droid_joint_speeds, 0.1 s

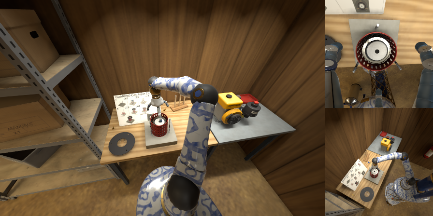R joints -124 -43 -117 91 -46 72 155, 538 -153 281, 2 -11 -99, -75 -66 5, 142, tips 0 -89 142, 77 44 142, -77 44 143. Torso joints 591. Base. Camera 13 110 842, 65 -36 -67, -49 -87 0

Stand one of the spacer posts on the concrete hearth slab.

[-0.03, -0.05, -0.02, -0.06, -0.01, 0.02, -0.03, 0.00, 0.000, 0.000, 0.000, 0.000, 0.000, 0.000, 0.000, 0.000, 0.000, 0.000, 0.047, -0.035, -0.10]
